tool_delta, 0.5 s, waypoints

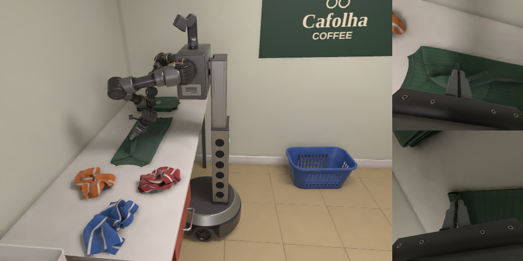R -466 876 2024, -42 90 5, 90 43 -11, 5. L -447 819 1514, -65 75 8, 12 0 99, 3. Base. Camera 1723, -2 46 89, 100 4 0

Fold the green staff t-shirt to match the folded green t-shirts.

R499500500500500500502 L499498501500500500497 B500500500
